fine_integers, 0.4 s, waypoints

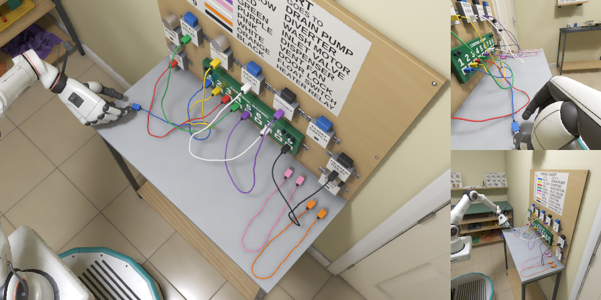R 636 281 55, 62 -14 -78, -23 -97 -1, 17, tips 21 40 177, 21 93 178, 9 61 105, -14 57 94, -30 56 85. Base. Camera 362 -459 1368, 27 27 -92, 69 -72 -1
63623,28091,5545,28794,-3502,10244,1655,2104,3959,17656,2143,9338,17798,925,6149,10527,-1428,5690,9393,-3003,5572,8468,0,0,0

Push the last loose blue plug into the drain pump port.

63647,27017,5541,30178,3408,10774,1672,2100,3920,17681,2120,9380,17820,911,6147,10537,-1433,5692,9394,-2956,5576,8486,8,8,2
